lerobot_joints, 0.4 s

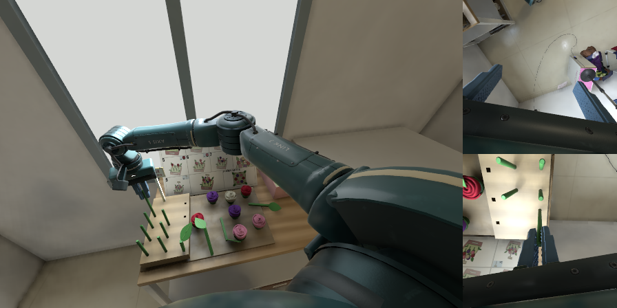R joints 87 8 -95 62 -90 83 -116, 549 -20 166, 0 0 -100, 17 99 0, 7. L joints 128 87 -96 133 115 -112 79, 269 337 359, 0 -1 -100, -48 88 -1, 110. Torso joints 413. Base. Head -36 37. Camera 100 -50 595, 65 -46 -60, -58 -81 0
{"right_j1.pos": 86.6, "right_j2.pos": 7.8, "right_j3.pos": -95.1, "right_j4.pos": 61.9, "right_j5.pos": -90.2, "right_j6.pos": 83.4, "right_j7.pos": -116.2, "right_grip.pos": 6, "left_j1.pos": 128.0, "left_j2.pos": 87.4, "left_j3.pos": -95.7, "left_j4.pos": 132.7, "left_j5.pos": 114.8, "left_j6.pos": -111.7, "left_j7.pos": 78.5, "left_grip.pos": 100, "t1.pos": 413.2, "forward.pos": 0.0, "left.pos": 0.0, "turn_left.pos": 0.0, "pan.pos": -35.6, "tilt.pos": 37.1}

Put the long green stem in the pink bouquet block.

{"right_j1.pos": 92.3, "right_j2.pos": 18.5, "right_j3.pos": -92.4, "right_j4.pos": 74.1, "right_j5.pos": -87.3, "right_j6.pos": 88.7, "right_j7.pos": -111.9, "right_grip.pos": 0, "left_j1.pos": 128.0, "left_j2.pos": 87.3, "left_j3.pos": -95.7, "left_j4.pos": 132.7, "left_j5.pos": 114.8, "left_j6.pos": -111.7, "left_j7.pos": 78.6, "left_grip.pos": 100, "t1.pos": 413.2, "forward.pos": -0.2, "left.pos": -0.1, "turn_left.pos": 0.0, "pan.pos": -35.5, "tilt.pos": 37.1}
